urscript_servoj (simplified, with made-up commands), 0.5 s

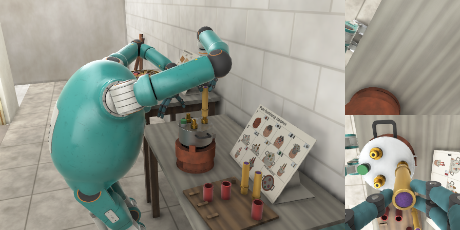R joints 120 39 -67 90 106 -101 81, 445 7 382, 1 -1 -100, 100 0 1, 19, tips 0 -19 145, 12 17 147, -12 18 147. L joints 97 84 -84 133 -91 76 101, 363 245 191, 0 2 -100, 87 50 1, 126, tips 0 95 132, 12 -93 134, -12 -93 134. Torso joints 444. Base. Camera -86 -1190 769, 28 89 -37, 95 -30 -2
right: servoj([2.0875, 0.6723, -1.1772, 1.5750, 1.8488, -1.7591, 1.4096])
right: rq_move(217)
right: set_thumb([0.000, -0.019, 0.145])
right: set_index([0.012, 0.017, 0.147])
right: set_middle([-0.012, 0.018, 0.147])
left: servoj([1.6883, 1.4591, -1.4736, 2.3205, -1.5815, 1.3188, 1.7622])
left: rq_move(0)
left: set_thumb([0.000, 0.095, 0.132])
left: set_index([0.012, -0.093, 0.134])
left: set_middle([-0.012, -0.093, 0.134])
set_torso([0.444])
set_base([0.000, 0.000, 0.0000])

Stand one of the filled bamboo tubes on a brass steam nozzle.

right: servoj([2.0656, 0.6723, -1.1848, 1.5951, 1.8312, -1.7405, 1.4168])
right: rq_move(247)
right: set_thumb([0.000, -0.009, 0.142])
right: set_index([0.012, 0.010, 0.144])
right: set_middle([-0.012, 0.010, 0.144])
left: set_thumb([0.000, 0.095, 0.131])
left: set_index([0.012, -0.094, 0.134])
left: set_middle([-0.012, -0.094, 0.134])
set_base([0.000, 0.000, -0.0001])
